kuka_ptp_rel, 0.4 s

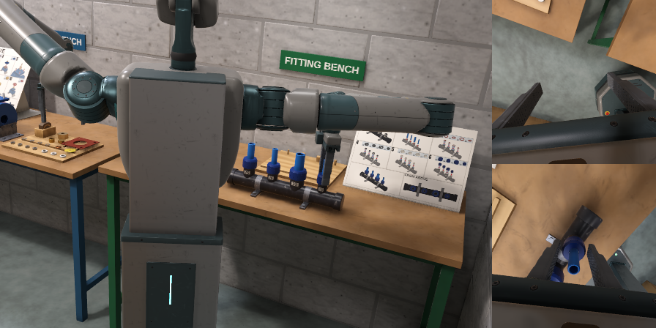R joints 74 99 -82 140 -94 83 -47, 313 -469 106, 0 0 -100, -100 2 0, 53. L joints -41 131 21 101 118 -60 26, 569 447 179, 0 0 -100, 0 -100 0, 128. Torso joints 678. Base. Camera -1213 -61 717, 93 -9 -35, -6 -99 8

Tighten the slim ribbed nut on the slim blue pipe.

R: PTP_REL {A1 -0.13, A2 -0.20, A3 0.13, A4 0.13, A5 -0.31, A6 0.22, A7 -47.68}
R: GRIP(13.5)
